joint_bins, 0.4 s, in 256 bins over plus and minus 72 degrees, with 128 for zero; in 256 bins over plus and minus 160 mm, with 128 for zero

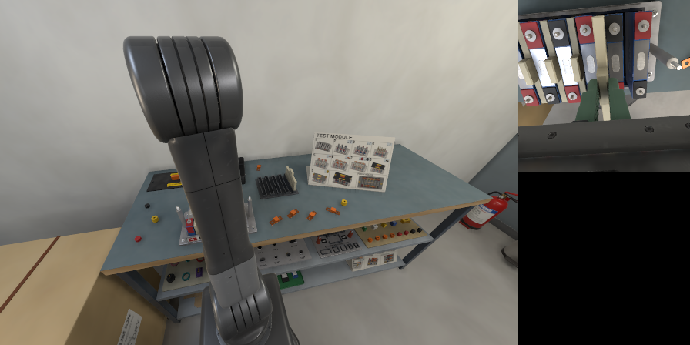R joints -14 17 102 0 60 14, 434 28 190, 0 0 -100, 1 -100 0, 11. Torso joints 530. Base. Head -11 38. Camera -85 -16 684, 77 -15 -62, -19 -98 0

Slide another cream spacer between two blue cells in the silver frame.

128 136 134 128 114 128 17 128 128 128 128 128 128
